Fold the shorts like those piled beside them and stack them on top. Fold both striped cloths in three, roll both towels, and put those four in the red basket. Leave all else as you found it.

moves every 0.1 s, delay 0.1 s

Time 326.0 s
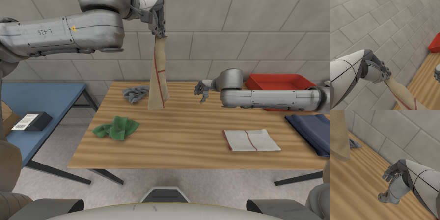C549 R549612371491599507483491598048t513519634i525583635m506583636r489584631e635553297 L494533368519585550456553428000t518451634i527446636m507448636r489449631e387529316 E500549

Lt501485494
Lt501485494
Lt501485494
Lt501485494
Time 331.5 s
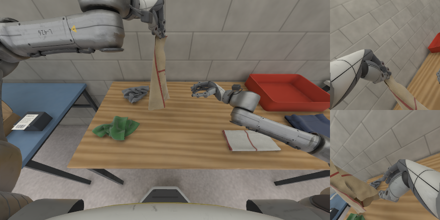C549 R537597365407534510509497600030t515527634i524574635m506574635r489575631e642588270 L494533368519585550456553428000t518451634i527446636m507448636r489449631e387529317 E500549

Lt501485494
R498500500 Lt501485494
Lt501485494
R498500500 Lt501485494
Lt501485494
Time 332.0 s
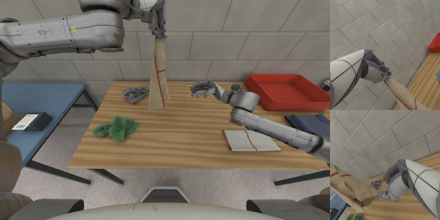C549 R537597365407534509509497600030t515527634i524574635m506574635r489575631e642588271 L494533368519585550456553428000t518451634i527446636m507448636r489449631e387529317 E500549

Lt501485494
Lt501485494
Lt501485494
Lt501485494
Lt501485494
Lt501485494
Lt501485494
Lt501485494
Lt501485494
Lt501485494
Lt501485494
Lt501485494
Lt501485494
Lt501485494
Lt501485494
Lt501485494
Lt501485494
Lt501485494
Lt501485494
Lt501485494
Lt501485494
Lt501485494
Lt501485494
Lt501485494
Lt501485494
R498498499 L499499498500501500500t501485494
R496494499500499500500 L499499499500504500500t501485494
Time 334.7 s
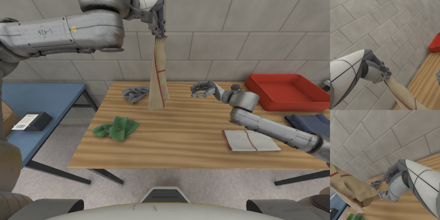C549 R537597365407534510509497600030t515527634i524574635m506574635r489575631e642588271 L494533368519585550456553428000t518451634i527446636m507448636r489449631e387529317 E500549

R493489499500498500500 L498499499500508500500t501485494
R492487499 L497499499500509500500t501485494
R492487499500498500500 L497499499500509500500t501485494e489503493
R492487499 L498500499500509500500t501485494
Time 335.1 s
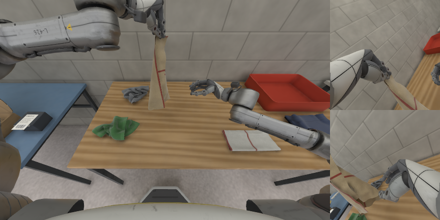C549 R535594365406534508507497600030t515527634i524574635m506574635r489575631e642586273 L494533368523585548449553432000t518451634i527446636m507448636r489449631e384530315 E500549

R492487499501498500500 L498499499500510500500t501485494
R492488499500498500500 L498499499500510500500t501485494
R492488499500498500500 L498499499500509499500t501485494
R492487499500498500500 L498499499500509499500t501485494
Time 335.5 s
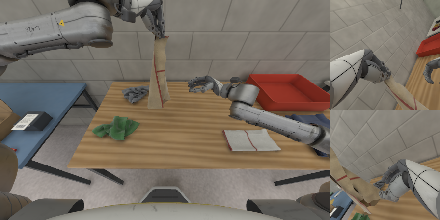C549 R532589365406534505505497600030t515527634i524574635m506574635r489575631e641582276 L494533368529585544440552439000t518451634i527446636m507448636r489449631e381530312 E500549

R492487499500498500500 L498499500500509500500t501485494
R492487499500498500500 L499499499500509500500t501485494
R492488499500498500500 L499499499500509500500t501485494
R493488499500498500500 L499499499500509500500t501485494
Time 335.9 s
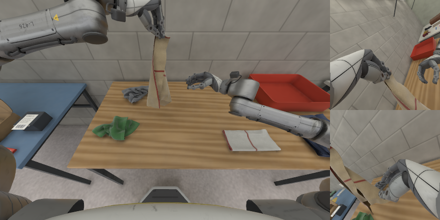C549 R529584365406534503502497600030t515527634i524574635m506574635r489575631e641579280 L494533368535585540433552447000t518451634i527446636m507448637r489449631e378531310 E500549

R493487499501498500500 L498499499500509500500t501485494
R493488499500498500500 L498499499500510499500t501485494e496495495
R492488499500498499500 L499499500500510499500t501485494
R492488500500498499500 L499499500500509500500t501484494m499507496
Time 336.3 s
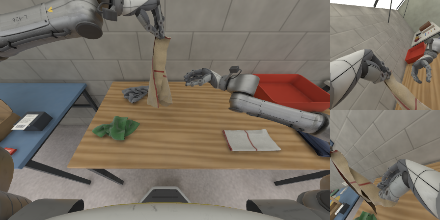C549 R526579365406534500499497600030t515527634i524574635m506574635r489575631e641575283 L494533368540585535427552457000t518451634i527446636m507447637r489449631e376530308 E500549

R492487500500498500500 L499499499500509500500t502482493i494513495
R493487499 L498499499500509500500t501485494i495512495
R493489498500499500500e498488508 L499498499500508500500t501485494
Re498491506 Lt501485494
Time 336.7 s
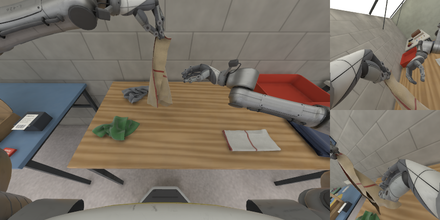C549 R523575365406534497496497600030t515527634i524574635m506574635r489575631e640570286 L494533368544585530422553467000t518451634i526445636m507447637r489449631e376528307 E500549

R498497499501499500500 Lt501485494
Lt501485494
R500499499 Lt501485494
Lt501484494
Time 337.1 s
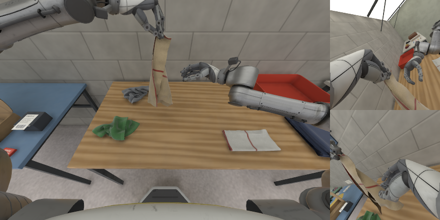C549 R522574365406534496495497600030t515527634i524574635m506574635r489575631e640568287 L494533368545585528420553470000t518452634i527446635m507447637r489449631e376528307 E500549

Lt501484494
L499500498t501484494
Lt501484494
Lt501484494
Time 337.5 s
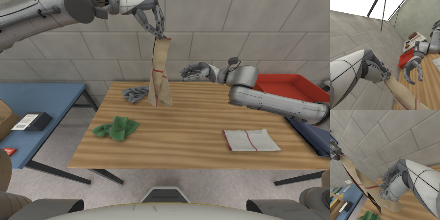C549 R522573365406534496495497600030t515527634i524574635m506574635r489575631e640568287 L494533368545585528420552470000t518452634i527446635m507447637r489449631e376528307 E500549

L500499498t501484494
Lt501485494
Lt501485494
Lt501484494
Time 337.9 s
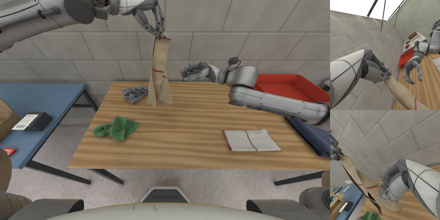C549 R522573365406534496495497600030t515527634i524574635m506574635r489575631e640568287 L494533368545585528420552470000t518452634i527446635m507447637r489449631e376528307 E500549

Lt501484494
Lt501485494
Lt501485494
Lt501484494
Lt501484494
Lt501484494
Lt501485494
Lt501485494
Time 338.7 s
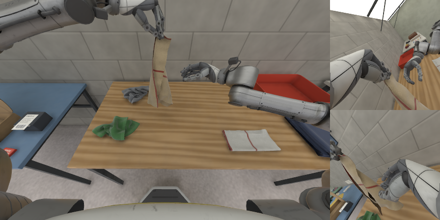C549 R522573365406534496495497600030t515527634i524574635m506574635r489575631e640568287 L494533368545585528420552470000t518452634i527446635m507447637r489449631e376528307 E500549

Lt501484494
Lt501484494
Lt501485494
Lt501485494
Lt501485494
Lt501484494
Lt501484494
Lt501484494
Lt501485494
Lt501485494
Lt501485494
Lt501484494
Lt501484494
Lt501484494
L500499499499500499500t501485494
R500501499 L499498500494500495500t501485494
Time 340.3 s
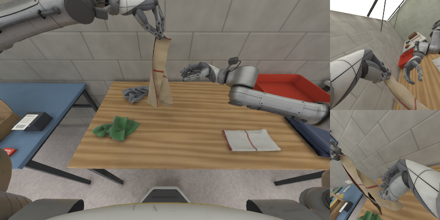C549 R522573365406534496495497600030t515527634i524574635m506574635r489575631e640568287 L494533368545585528420552470000t518452634i527446635m507447637r489449631e376528307 E500549

R501503499500501500500 L498498500489499492500t501485494
R501504499 L498498500487498491500t501485494e499504500
R501504498 L498498500487498491500t501485494
R501503498 L498498500487498491500t501485494
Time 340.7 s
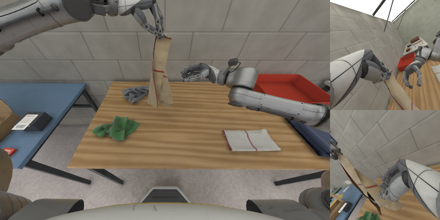C549 R523575365406534497496497600030t515527634i524574635m506574635r489575631e640569286 L494532368553583518426555462000t518452634i527446635m507447637r489449631e375530307 E500549

R501503498500501500500 L499498500486498491500t501485494
R501504499 L499499500486498491500t501485494
R501504499 L498499501487498491500t501485494
R501503499 L498498500487498491500t501485494
